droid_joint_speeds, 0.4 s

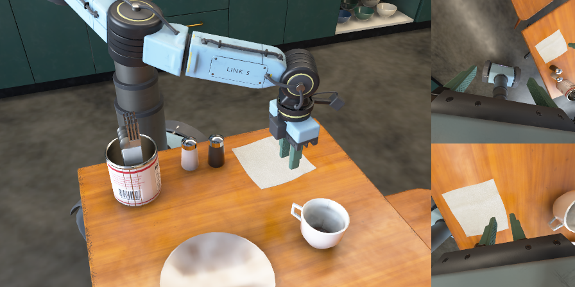R joints 75 29 -86 53 84 -77 -26, 590 -270 821, 2 5 -100, 76 -65 -2, 28. L joints 109 22 -91 87 107 -97 66, 460 76 1094, 0 0 -100, 0 -100 0, 110. Torso joints 261. Camera 741 -935 1415, -34 69 -64, 90 44 0

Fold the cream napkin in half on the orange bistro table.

[-0.08, -0.24, -0.02, -0.40, -0.06, 0.04, -0.17, 0.74, 0.00, 0.00, 0.00, 0.00, 0.00, 0.00, 0.00, 0.00, 0.000]
